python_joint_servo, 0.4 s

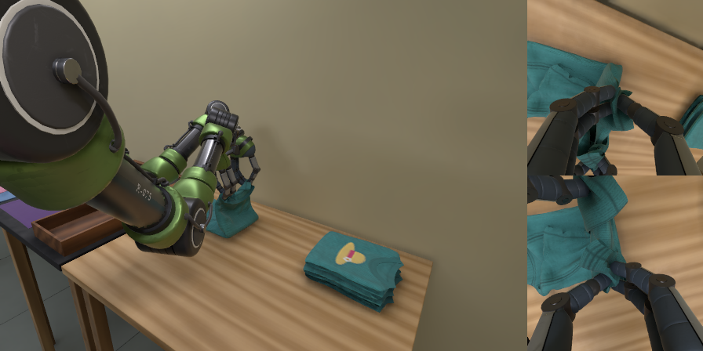R joints -47 38 76 21 -87 123, 517 263 144, 24 -8 -97, 23 -96 14, 0, tips 0 -12 144, 12 3 146, -12 1 147. L joints 21 25 96 49 -99 122, 619 312 144, 10 -14 -98, 57 -80 18, 0, tips 0 9 145, 12 -8 147, -12 -8 146. Torso joints 577. Base. Camera 117 -500 557, 53 76 -38, 83 -56 3
right.servo_j([-0.829, 0.660, 1.332, 0.359, -1.516, 2.141])
right.gripper.move(0.000)
right.move_thumb(0.000, -0.012, 0.144)
right.move_index(0.012, 0.003, 0.146)
right.move_middle(-0.012, 0.001, 0.147)
left.servo_j([0.360, 0.430, 1.667, 0.849, -1.723, 2.132])
left.gripper.move(0.000)
left.move_thumb(0.000, 0.009, 0.145)
left.move_index(0.012, -0.008, 0.147)
left.move_middle(-0.012, -0.008, 0.146)
torso.move(0.577)
base.move(0.000, 0.000, 0.000)

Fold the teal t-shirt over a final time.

right.servo_j([-0.886, 0.686, 1.198, 0.324, -1.402, 2.153])
right.move_thumb(0.000, 0.011, 0.132)
right.move_index(0.012, -0.015, 0.136)
right.move_middle(-0.012, -0.019, 0.135)
left.servo_j([0.456, 0.386, 1.625, 0.929, -1.703, 2.013])
left.move_thumb(0.000, -0.015, 0.131)
left.move_index(0.012, 0.012, 0.136)
left.move_middle(-0.012, 0.012, 0.137)
